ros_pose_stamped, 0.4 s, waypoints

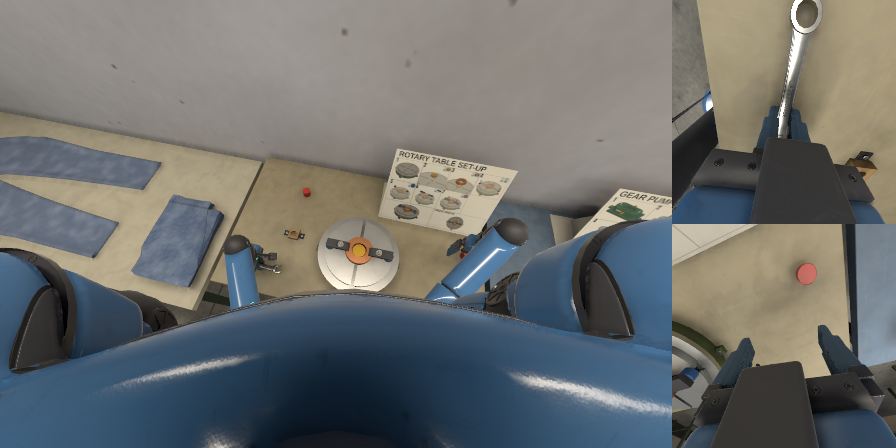R 296 -461 135, 0 0 -100, -42 -91 0, 93. L 335 291 15, 1 1 -100, 96 -27 1, 18. Base. Camera 91 -3 890, 42 -2 -91, -5 -100 0
right_pose: {position: {x: 0.2957, y: -0.4613, z: 0.1355}, orientation: {x: 0.976, y: -0.217, z: 0.002, w: 0.001}}
right_gripper: {position: 0.0925}
left_pose: {position: {x: 0.3353, y: 0.2907, z: 0.0150}, orientation: {x: 0.798, y: 0.602, z: 0.006, w: 0.000}}
left_gripper: {position: 0.0179}
base: {forward: 0.0000, left: 0.0000, turn_left: 0.000}

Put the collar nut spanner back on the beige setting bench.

right_pose: {position: {x: 0.2955, y: -0.4614, z: 0.1355}, orientation: {x: 0.976, y: -0.217, z: 0.002, w: 0.001}}
left_pose: {position: {x: 0.3344, y: 0.2909, z: 0.0129}, orientation: {x: 0.799, y: 0.601, z: 0.006, w: 0.000}}
left_gripper: {position: 0.0309}
